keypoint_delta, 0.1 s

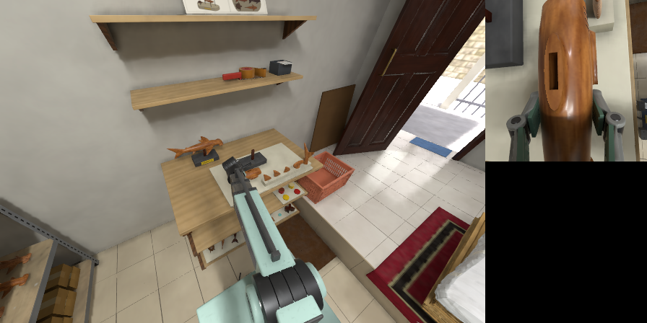R 13 756 697, 32 84 43, 47 25 -84, 53. Base. Camera 877, 0 67 74, 100 0 0

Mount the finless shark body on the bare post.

R513477558505502494496497511 B500500500
